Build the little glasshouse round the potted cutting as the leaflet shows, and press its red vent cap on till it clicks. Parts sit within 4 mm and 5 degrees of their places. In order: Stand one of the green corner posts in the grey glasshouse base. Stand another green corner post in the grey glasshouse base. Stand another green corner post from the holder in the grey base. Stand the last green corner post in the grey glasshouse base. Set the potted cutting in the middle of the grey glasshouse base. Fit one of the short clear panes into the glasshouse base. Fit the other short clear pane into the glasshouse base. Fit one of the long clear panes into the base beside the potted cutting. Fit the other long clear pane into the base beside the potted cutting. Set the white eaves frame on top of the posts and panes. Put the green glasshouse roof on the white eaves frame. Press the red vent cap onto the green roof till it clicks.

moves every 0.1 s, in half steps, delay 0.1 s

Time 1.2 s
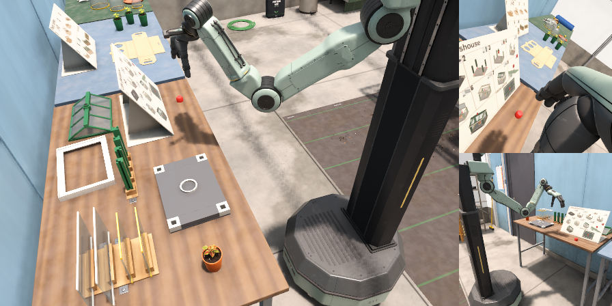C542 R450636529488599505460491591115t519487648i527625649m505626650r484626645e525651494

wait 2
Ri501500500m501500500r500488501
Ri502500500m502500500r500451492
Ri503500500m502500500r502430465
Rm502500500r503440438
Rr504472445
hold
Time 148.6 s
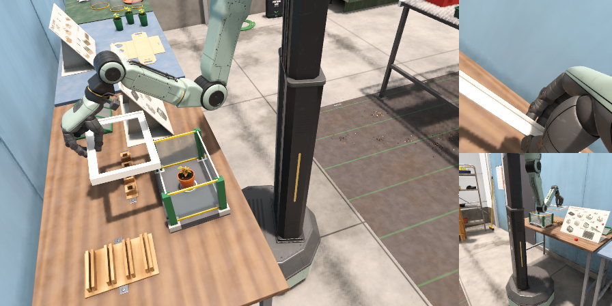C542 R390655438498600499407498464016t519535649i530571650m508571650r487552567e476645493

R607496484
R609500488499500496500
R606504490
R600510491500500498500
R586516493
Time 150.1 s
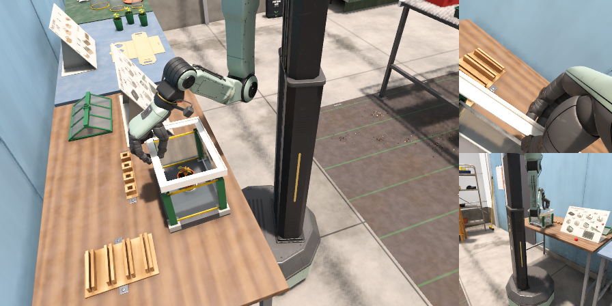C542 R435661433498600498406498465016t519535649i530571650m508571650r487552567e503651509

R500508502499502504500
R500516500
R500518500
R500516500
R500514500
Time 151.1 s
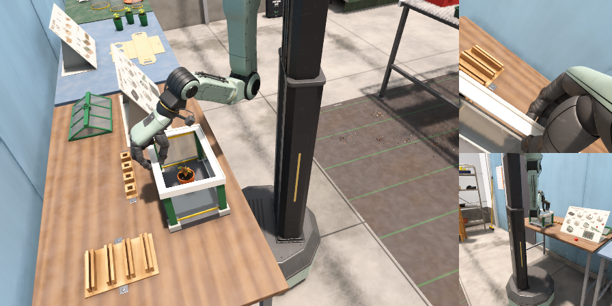C542 R434667433496600497406495466016t519535649i530571650m508571650r487552567e506651513

R498512498501500494500
R500510500503500493500
R502510502503500493500
R502510502
hold
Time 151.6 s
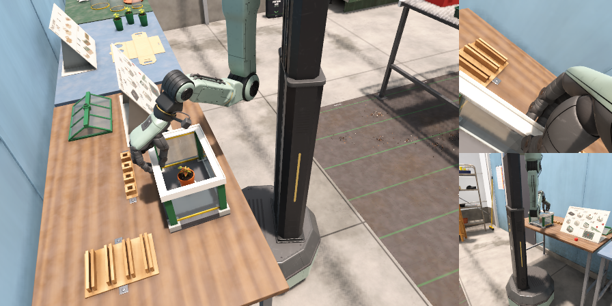C542 R434670433502600499406502466016t519536649i530571650m508571650r487552567e505651511

R500500500500500498500
hold
Rt502526491i499489496
R500500500t502520494i499492497m499492496
Rt500507498i500497499m500497499
Rt500499500i499500500m501500500
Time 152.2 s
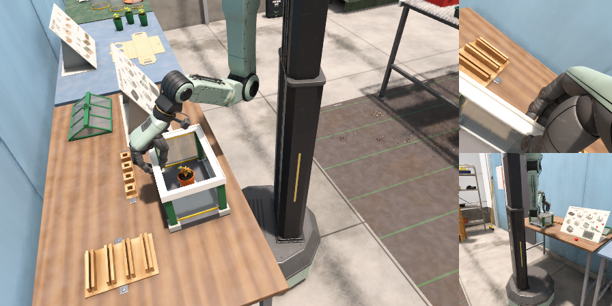C542 R434671433503600499406502466017t519535649i531571650m508571650r487552567e504651511

Ri499500500m500501500
Ri499501500
Rt500500499i500501500m499501500
Rt500498500i500503500m500503500
Rt500494500i500509500m500509500r500498503
Rt500491500i500511500m500512500r500497507
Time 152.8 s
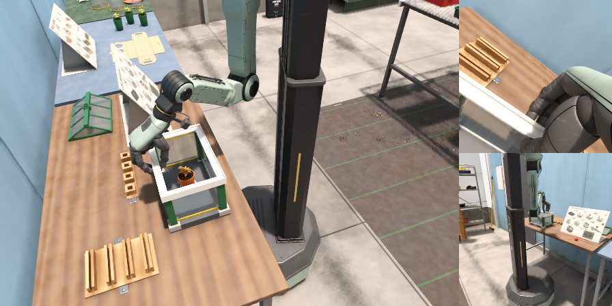C542 R434671433503600499406502466023t519532648i530574650m508574650r487552567e504651511

Rt500491500i501512500m500512500r500497508
Rt500495500r500498508
Rt500499500
Rt501501500r500500504
hold
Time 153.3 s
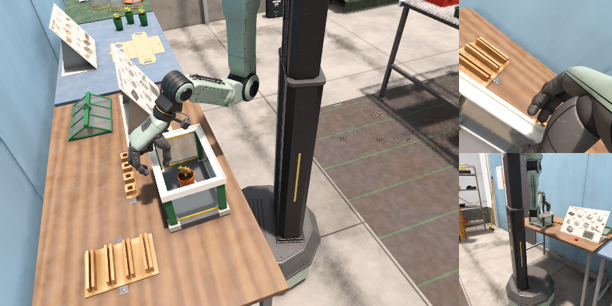C542 R434671433503600499406502466046t519523649i531587650m508588650r487548578e504651511

hold
hold
R500482500t500497500i500503500m500503500
R496462503
R479448509502500500500t500498500
R461442520
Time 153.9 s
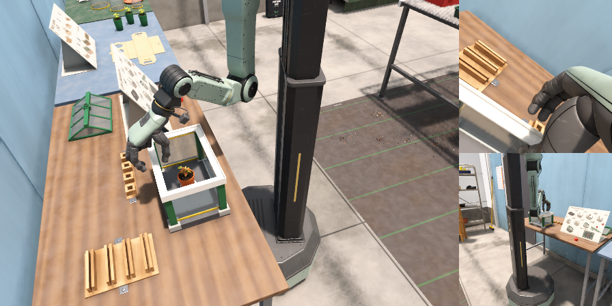C542 R433665434503600499406502466050t520522649i531590650m508590650r487548580e503651509

R437456536502502498500
R416472547504502497500
R407484554
R408490558504500499500
R410494560
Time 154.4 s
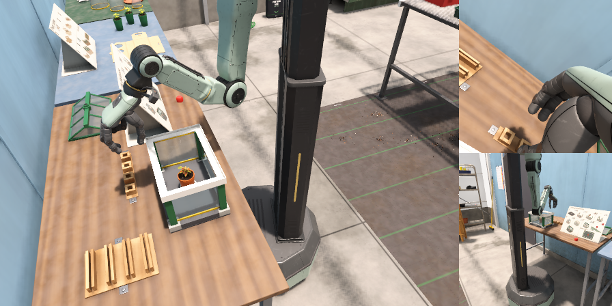C542 R413656446505600501406505467050t520522649i531591650m508591650r487548580e493650501

R412498560502502502500
R412500562504502501500
R415502563504502499500
R415504565
R417506569502502500500
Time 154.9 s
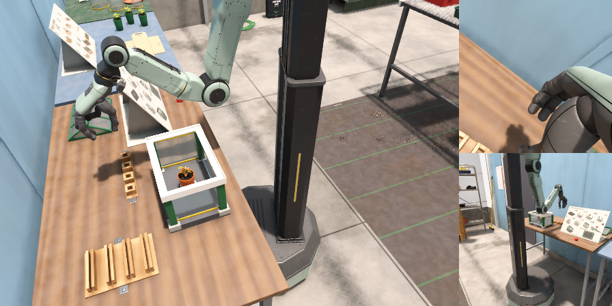C542 R388656463506600504406507468050t520522649i531591650m508591650r487548580e478647500

R420508571504502501500
R422510570504502501500
R424510572
R426512576502500500500
R427514578504502499500
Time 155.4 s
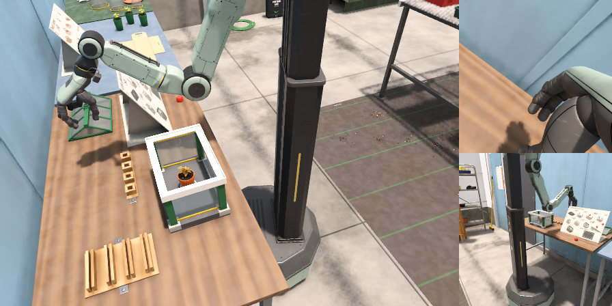C542 R366658483507600506405509469050t520522649i531591650m508591650r487548580e464642504

R429514579
R433514581504502501500
R438516584
R442518586504500501500
R444520587
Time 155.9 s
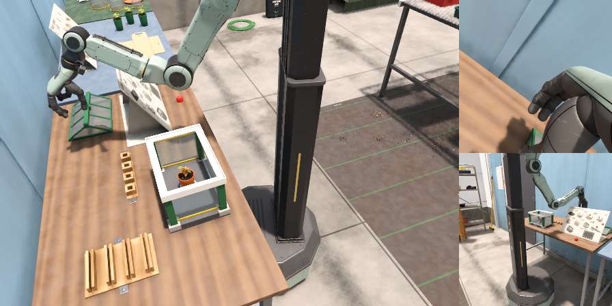C542 R347663507509599508405511470050t520522649i531591650m508591650r487548580e450636512

R449522591504502499500
R453524594
R459526593504502501500
R466530594504502501500
R473532591504502501500
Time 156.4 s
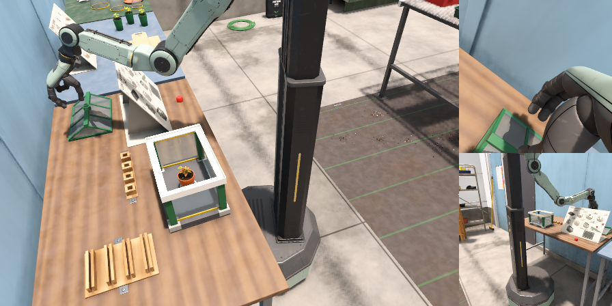C542 R334670533510599511405513472050t520522649i531591650m508591650r487548580e439627522

R480532584
R488534569504500501500
R496534553504500499500
R499532533
R501526518502502502500
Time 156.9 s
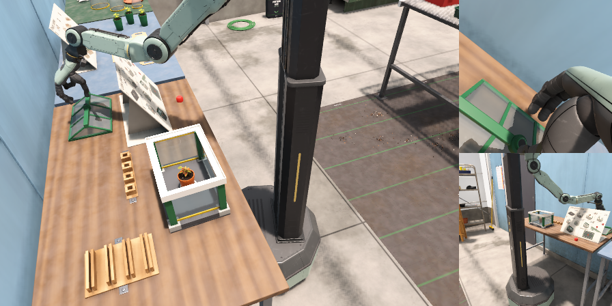C542 R331679553511598513405514473050t520522649i531591650m508591650r487548580e434620532

R503516508
hold
hold
hold
R500518500
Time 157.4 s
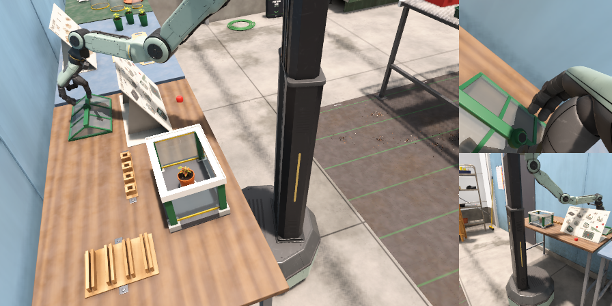C542 R331681554510598514405514473050t520522649i531591650m508591650r487548580e434620533

R503536504
R503544506
R503542506
R505534505
R505524503
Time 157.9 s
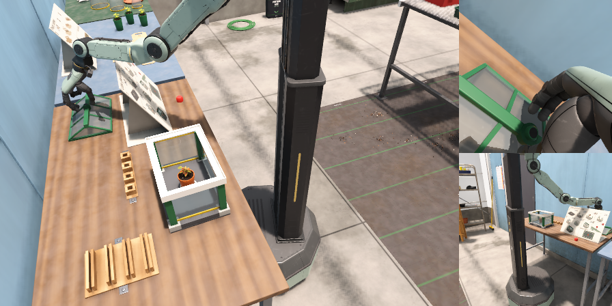C542 R332691555511598514405514473050t520522649i531591650m508591650r487548580e434619534

R502512502
hold
R500500500
hold
Rt500502500i500498500m500498500
Rt500505500i500494500m500495500
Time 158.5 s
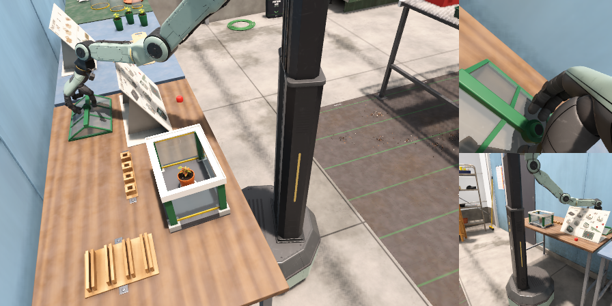C542 R332694556510598514405514473050t520522649i531591650m508591650r487548580e434619534

Rt500505500m500495500
Rt500504500i500494500m500495500
Rt500504500i500494500m500495500
Ri500494500m500495500
Rt500504500i500494500m500494500
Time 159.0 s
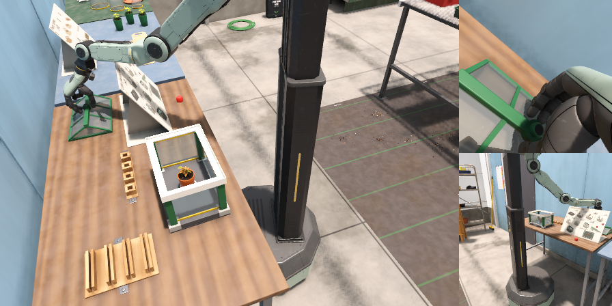C542 R332694556510598514405514473037t520527649i531583650m508584650r487548580e434619534

Rt500504500i500494500m500494500
Rt500504500i500494500m500494500
Rt500499500i500494500m500494500
Rt500502499i500498499m500499499
Rt500511498i499495498m500497498r500500498
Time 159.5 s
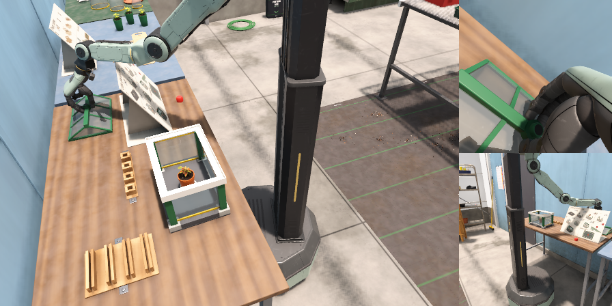C542 R332694556510598514405514473027t520530649i531575651m508576651r487548580e434619534

Rt501520495i498493497m499494497r500500496
Rt502524494i498490497m499491497
R500496500i498489497r500500496
R500482500i498488496m500490496r500500497
R500466500r500500497
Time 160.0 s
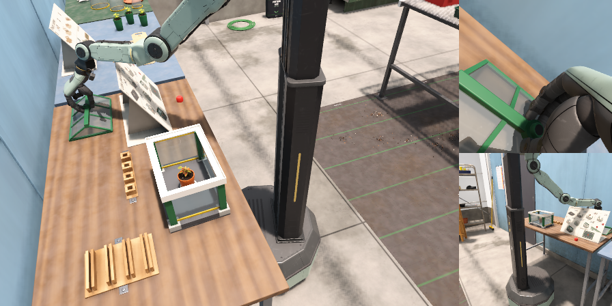C542 R332694556510599514405514473024t519532648i531575650m508575650r487549575e434620534

R498458500r500501497
R500460500
R500474500r500501497
hold
Rr500501497
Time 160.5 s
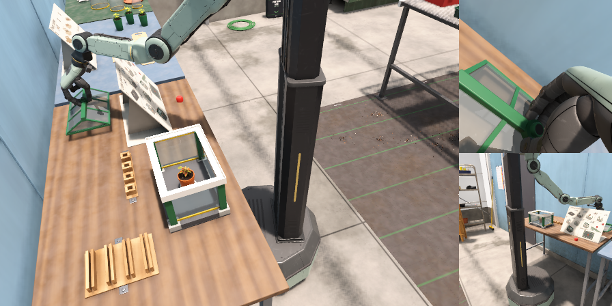C542 R332685556510598514405514473024t520532649i531575650m508576650r487550571e435620534

hold
R500496500
R500488500r499501499e498488500
R500472498e498474500
R500456498e500462500
